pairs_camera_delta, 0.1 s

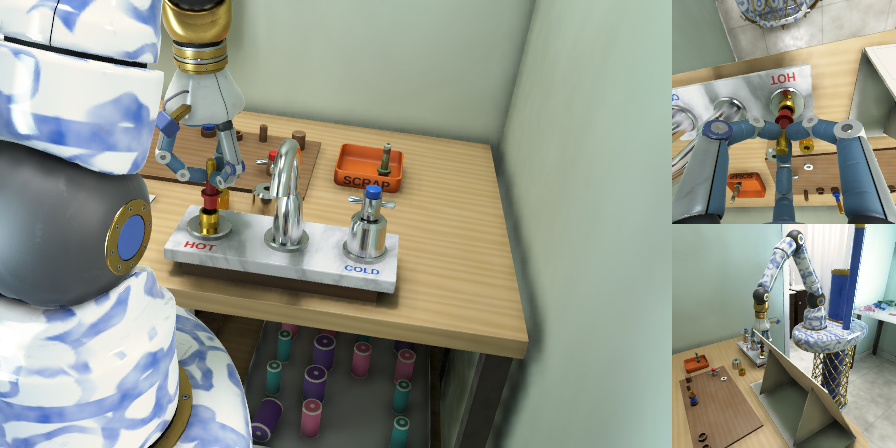R -156 -54 839, -3 83 55, -68 -42 60, 7, tips 0 -12 132, 10 5 131, -10 5 131. Base. Camera 1372, 10 -85 -52

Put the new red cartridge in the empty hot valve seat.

position x=-1 y=+3 z=+4 rotation rx=-0.6 ry=+0.3 rz=-0.6 grip=-7 thumb thumb_x=+0 thumb_y=+6 thumb_z=-5 index index_x=-6 index_y=-5 index_z=-5 middle middle_x=+5 middle_y=-5 middle_z=-5 | base forward=+0 left=+0 turn_left=+0.0
